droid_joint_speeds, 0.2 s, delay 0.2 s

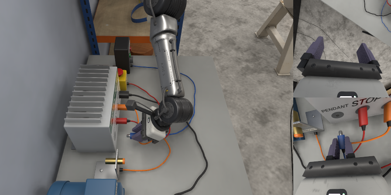R joints -14 37 -14 86 -5 -75 -66, 272 -532 947, 0 -62 -79, -100 0 0, 18. L joints 71 17 -80 103 -111 79 11, 479 -54 1308, 11 -30 -95, -95 -32 -1, 94. Torso joints 694. Camera 623 -511 1569, -63 1 -78, 0 100 1

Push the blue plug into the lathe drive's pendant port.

[0.00, 0.01, 0.01, -0.01, 0.01, 0.02, -0.01, 1.00, 0.00, 0.00, 0.00, 0.00, 0.00, 0.00, 0.00, 0.00, 0.000]
